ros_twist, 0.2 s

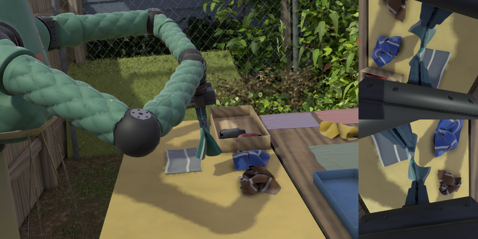R 685 32 206, 9 14 -99, 99 5 10, 3. L 678 124 206, 12 -13 -98, -99 -6 -11, 2. Base. Camera 711 -1589 679, -6 96 -27, 100 4 -8

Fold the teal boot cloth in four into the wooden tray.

right_twist: {linear: {x: 0.003, y: -0.007, z: 0.002}, angular: {x: 0.00, y: 0.00, z: 0.00}}
right_gripper: {position: 0.006}
left_twist: {linear: {x: -0.001, y: -0.004, z: 0.002}, angular: {x: 0.00, y: 0.00, z: 0.00}}
left_gripper: {position: 0.000}
cmd_vel: {linear: {x: 0.000, y: 0.000}, angular: {z: 0.00}}
